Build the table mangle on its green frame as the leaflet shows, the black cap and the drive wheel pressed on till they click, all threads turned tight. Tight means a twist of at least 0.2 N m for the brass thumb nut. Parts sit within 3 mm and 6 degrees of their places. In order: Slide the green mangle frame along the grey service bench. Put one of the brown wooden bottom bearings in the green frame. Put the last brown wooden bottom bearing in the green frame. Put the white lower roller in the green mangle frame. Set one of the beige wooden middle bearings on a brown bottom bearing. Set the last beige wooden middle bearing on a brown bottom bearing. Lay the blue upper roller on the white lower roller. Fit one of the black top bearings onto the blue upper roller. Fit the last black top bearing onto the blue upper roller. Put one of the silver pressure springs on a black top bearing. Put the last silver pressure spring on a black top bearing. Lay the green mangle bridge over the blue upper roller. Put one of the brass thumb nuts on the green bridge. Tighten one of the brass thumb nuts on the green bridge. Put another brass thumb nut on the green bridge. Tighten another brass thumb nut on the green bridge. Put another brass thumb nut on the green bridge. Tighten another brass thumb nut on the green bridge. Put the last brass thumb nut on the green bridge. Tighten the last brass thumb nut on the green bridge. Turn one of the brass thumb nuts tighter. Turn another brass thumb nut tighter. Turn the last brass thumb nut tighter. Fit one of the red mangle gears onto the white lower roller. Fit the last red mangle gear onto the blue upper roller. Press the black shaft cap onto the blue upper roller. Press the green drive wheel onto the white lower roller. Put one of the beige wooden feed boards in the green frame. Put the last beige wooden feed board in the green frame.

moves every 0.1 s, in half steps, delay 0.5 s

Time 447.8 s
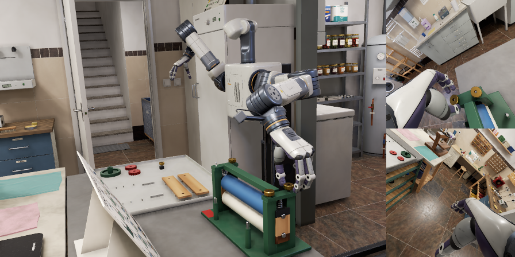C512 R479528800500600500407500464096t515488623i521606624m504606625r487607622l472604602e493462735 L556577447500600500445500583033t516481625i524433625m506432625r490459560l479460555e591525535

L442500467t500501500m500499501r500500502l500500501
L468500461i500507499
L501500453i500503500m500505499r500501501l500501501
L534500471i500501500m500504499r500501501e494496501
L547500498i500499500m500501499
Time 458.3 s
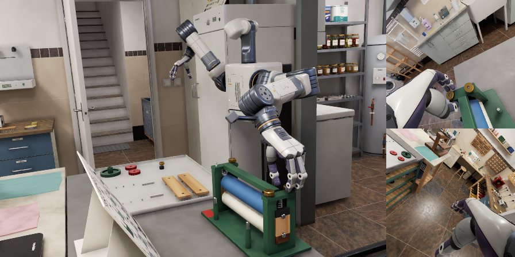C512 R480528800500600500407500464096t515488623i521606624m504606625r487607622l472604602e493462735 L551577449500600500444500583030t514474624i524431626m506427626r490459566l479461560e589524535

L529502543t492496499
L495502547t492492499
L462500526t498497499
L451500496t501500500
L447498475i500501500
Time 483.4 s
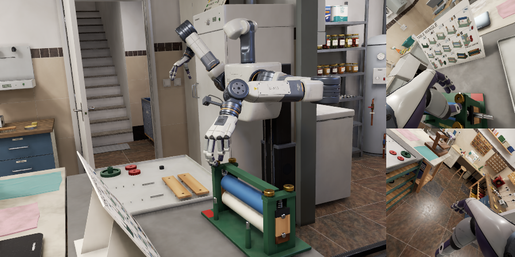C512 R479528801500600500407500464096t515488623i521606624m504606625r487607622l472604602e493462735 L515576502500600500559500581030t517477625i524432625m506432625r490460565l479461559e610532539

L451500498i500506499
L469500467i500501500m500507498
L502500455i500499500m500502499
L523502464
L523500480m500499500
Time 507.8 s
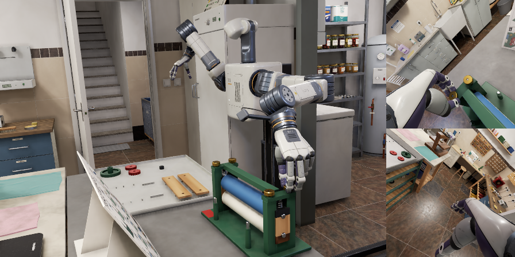C512 R480528800500600500407500464096t515488623i521606624m504606625r487607622l472604602e493462735 L555578449500600500485500599014t521469624i524438625m505441624r490457556l478458551e604529538

L497500499498514501500t491471487
L497500499500514500500
L500500500500498500500
Lt489471487
hold
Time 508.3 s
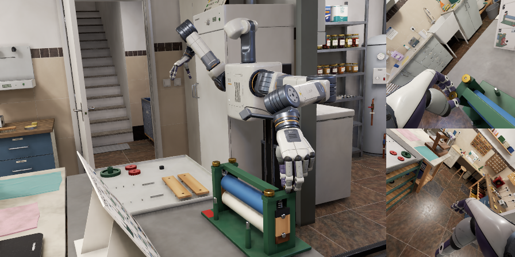C512 R480528800500600500407500464096t515488623i521606624m504606625r487607622l472604602e493462735 L554578449500600500495500600014t521468624i523437625m504441624r490457556l478458551e606530538

hold
Lt488471487
L500500500500504500500
L501500497502516499500
L501500497502528499500t487471487
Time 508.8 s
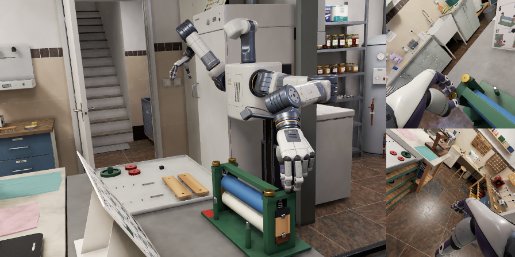C512 R479528800500600500407500464096t515488623i521606624m504606625r487607622l472604602e493462735 L554578449500600500498500600014t521468624i523437625m504441624r490457556l478458551e607530538

L501498497500536500500
L501500497500536500500
L501500497501526502500
hold
hold
hold
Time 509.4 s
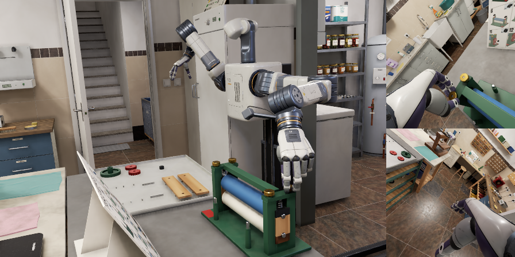C512 R479528800500600500407500464096t515488623i521606624m504606625r487607622l472604602e493462735 L554578449501600500509500600014t520468624i523438625m504441624r490457556l478458551e607530538

L499502498500500500500
hold
hold
hold
Lt495483494i499510497m501507497
Lt498497499i500502499m500501499
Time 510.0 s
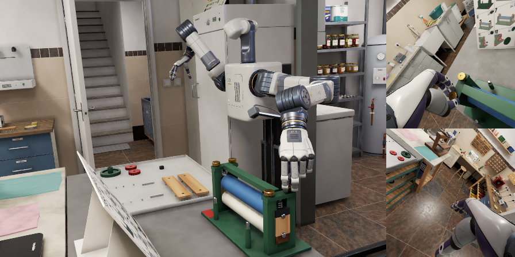C512 R479528800500600500407500464096t515488623i521606624m504606625r487607622l472604602e493462735 L554578449500600501522499598014t520468624i523438625m504441624r490457556l478458551e609531539

Lt500502500i500498500m500498500
Lt498504500i500496500m500496500
Lt497508500i500492500m500490501r500501501l500501501
L500500500t495510500i500492500m501488500r500500503
Lt495507500m502490500r500501504l500501504
Lt496503500m502496500r500503504l501503505
L500488500r500502506l501502506
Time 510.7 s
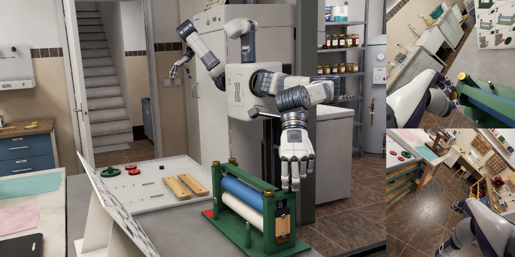C512 R480528800500600500407500464096t515488623i521606624m504606625r487607622l472604602e493462735 L554578448500600501522499598018t522471624i523436625m504440624r490457556l478458551e609531539

L499456498500498500500t499499501r500500504l501501504
L493434495500488500500r500499504l500499503
L482442492500468500500t500499500r500500502l500500502
L468466488499448498500
L462484485499438498500r500501501
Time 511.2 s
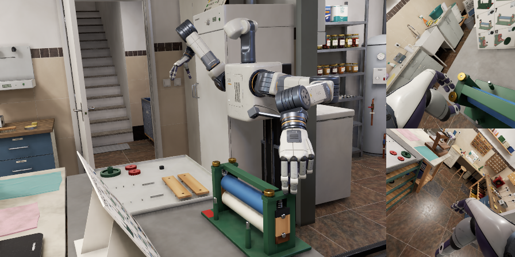C512 R479528800500600500407500464096t515488623i521606624m504606625r487607622l472604602e493462735 L554578448500600501522499598037t516480624i523428625m506427625r490459561l478461555e609531539

L461492483499434498500
L462498482500434500500
L465502483499438498500
L470512487499446498500
L476524491499458498500
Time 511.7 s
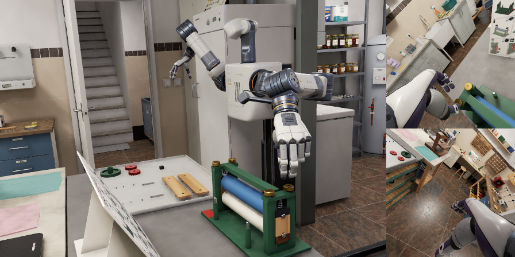C512 R480528800500600500407500464096t515488623i521606624m504606625r487607622l472604602e493462735 L550567447500600501499499600036t515479624i523428625m506428625r490459565l478461559e603528537

L485538495500476500500
L495540496
L502526499
hold
hold
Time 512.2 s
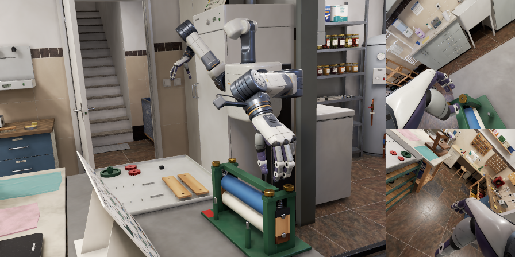C512 R479528800500600500407500464096t515488623i521606624m504606625r487607622l472604602e493462735 L542568443500600500451500587036t515479624i523428625m506428625r490460566l478461559e577524535

L498500501
hold
L497514499
L498528501t500497500i500502500m501502500
L498528501499498498500t500496500i500504500m501504500
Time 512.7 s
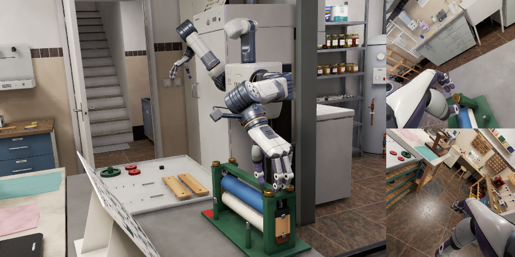C512 R480528800500600500407500464096t515488623i521606624m504606625r487607622l472604602e493462735 L541574442500600500445500583036t515479624i523428625m506428625r490460566l478461559e570526536

hold
Lt499496500i500504500m500504500
Lt499497500i500504500m500504500
Lt500497500i500504500
Lt500496500i500504500m500504500
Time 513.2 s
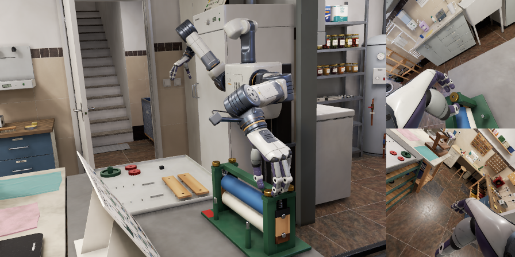C512 R479528800500600500407500464096t515488623i521606624m504606625r487607622l472604602e493462735 L541577443500600500445500584034t516477624i523428625m506429625r490460566l478461559e569527536

Li500504500m500504500
Lt500496500i500504500
Lt500501500i500504500m500499500
Lt501490498i499504499m499504499r500500499
Lt502478492i499509496m499510495r500500497l501499498
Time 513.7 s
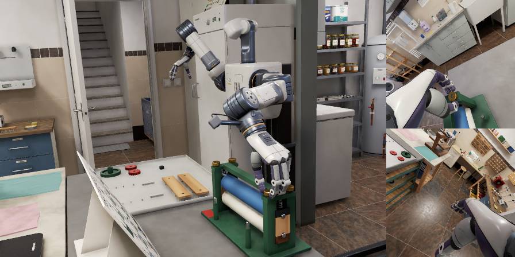C512 R479528800500600500407500464096t515488623i521606624m504606625r487607622l472604602e493462735 L541578443501600500444501583023t515472624i523435625m507435625r490460566l478461559e569528536

Lt503472489i498512495m499513494l501499497
Lt502477492i499510497m500510496r500500497
Li498511497m500511496r500500497l501500497
hold
Lr500500497l500500498
Lr500499497l500500498
hold
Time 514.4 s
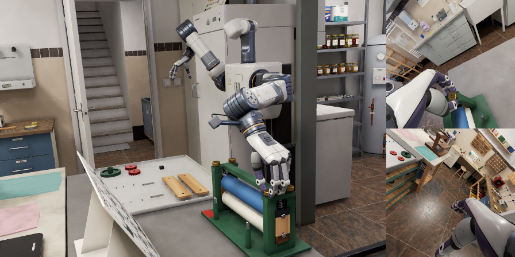C512 R479528800500600500407500464096t515488623i521606624m504606625r487607622l472604602e493462735 L541578443501600500444500583017t515469624i524438625m506437625r490460564l479461558e569528536

Lr500499497l500499498
L500500500500506500500
L500500500500518500500e532492495
L500500500501530502500t502476491i498512496m499512495r500499499l500499499
L500500500501536502500t502473489i498513495m499513494l500499499
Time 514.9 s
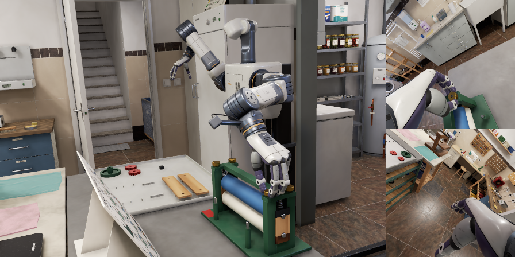C512 R479528800500600500407500464096t515488623i521606624m504606625r487607622l472604602e493462735 L541578443501600500444501583016t515469624i524438625m506437625r490460559l479460554e569528536

L500500500500538500500t502469487i498515494m499514494r500499499
L499500498500538500500t501468486i498516494r499499499
L499500498500538500500t500468486
L499500498500538500500t498469486
L499500498500538500500
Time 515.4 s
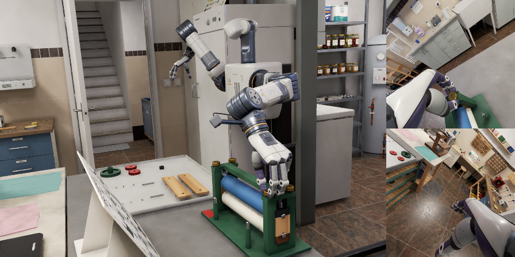C512 R479528800500600500407500464096t515488623i521606624m504606625r487607622l472604602e493462735 L541578443500600500455500589016t517469624i524438625m506438625r490459557l478459552e574527535

L499500498501538502500
L502500499501538502500t497469486m501514493r500499500
L502500499500538500500
L502500499500536500500t495470486
L500500500500526500500
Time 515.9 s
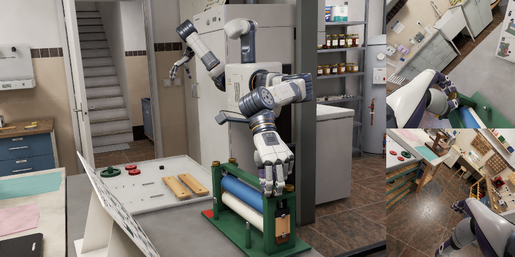C512 R479528800500600500407500464096t515488623i521606624m504606625r487607622l472604602e493462735 L541578443501600500485500599014t519468624i525439625m505438625r490458556l478458551e585528535

L500500500500518500500t493469487
L500500500500514500500
L500500500501514502500
L502500499501514502500t492469486
L502500499500512500500
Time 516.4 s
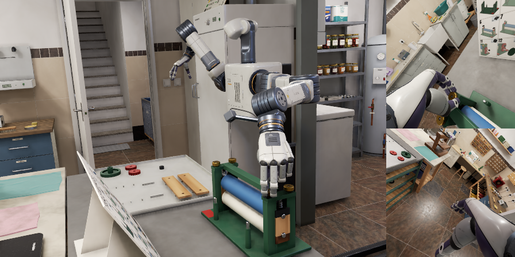C512 R479528800500600500407500464096t515488623i521606624m504606625r487607622l472604602e493462735 L541578443501600500515500599014t521468624i524440625m506439625r490457556l478458551e591529535

Lt491469486
hold
Lt490469486i497513495
L500500500500500500500
hold
